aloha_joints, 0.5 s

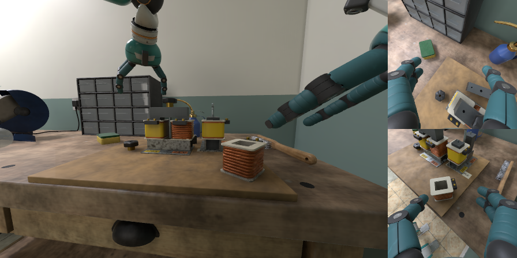R joints 60 22 -6 143 54 -108 100, 422 -30 113, 45 65 -61, 84 -53 5, 94, tips 0 -56 146, 12 55 146, -12 55 146. L joints 152 84 -115 120 -107 93 15, 531 361 197, 48 53 -70, 73 -69 -2, 117, tips 0 68 146, 12 -66 147, -12 -66 147. Torso joints 406. Base. Camera 184 35 117, 92 38 -12, 38 -92 0
[2.654, 1.470, -2.006, 2.088, -1.860, 1.617, 0.266, 0.93, 0.000, 0.068, 0.146, 0.012, -0.066, 0.147, -0.012, -0.066, 0.147, 1.040, 0.390, -0.104, 2.490, 0.936, -1.881, 1.754, 0.74, 0.000, -0.056, 0.146, 0.012, 0.055, 0.146, -0.012, 0.055, 0.146, 0.406, 0.000, 0.000, 0.000]

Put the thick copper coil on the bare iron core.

[2.655, 1.468, -2.005, 2.088, -1.860, 1.617, 0.268, 0.93, 0.000, 0.068, 0.146, 0.012, -0.067, 0.147, -0.012, -0.067, 0.146, 1.039, 0.391, -0.102, 2.491, 0.937, -1.881, 1.753, 0.75, 0.000, -0.056, 0.145, 0.012, 0.055, 0.146, -0.012, 0.055, 0.146, 0.406, -0.019, 0.063, -0.112]
